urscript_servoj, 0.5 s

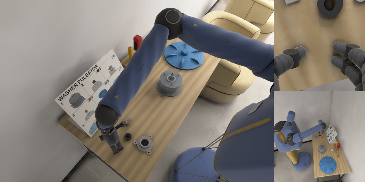R joints 104 -15 -110 87 -67 15 32, 613 348 23, -1 1 -100, -94 33 1, 49, tips 0 -36 177, 15 35 178, -15 35 178. Torso joints 604. Base. Camera 334 503 940, 34 -45 -82, -80 -60 0
servoj([1.8202, -0.2533, -1.9156, 1.5193, -1.1678, 0.2606, 0.5541])
rq_move(174)
set_thumb([0.000, -0.036, 0.177])
set_index([0.015, 0.035, 0.178])
set_middle([-0.015, 0.035, 0.178])
set_torso([0.604])
set_base([0.000, 0.000, 0.0000])

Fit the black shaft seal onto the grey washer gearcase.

servoj([1.8248, -0.2056, -1.8477, 1.5783, -1.2304, 0.2417, 0.8140])
set_base([0.000, 0.000, 0.0001])
